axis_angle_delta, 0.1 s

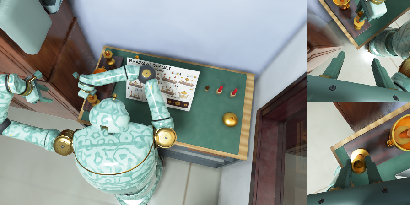R 422 171 223, 16 25 -96, 84 -54 0, 28. L 342 312 410, 13 -29 -95, -92 -39 -1, 58. Base. Camera -115 -197 1444, 35 0 -94, -6 -100 -2

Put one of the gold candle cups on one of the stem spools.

right position: 0.0 0.1 -0.3; gripper: 0.1
left position: 0.0 0.0 0.0
base: 0.0 0.0 0.0
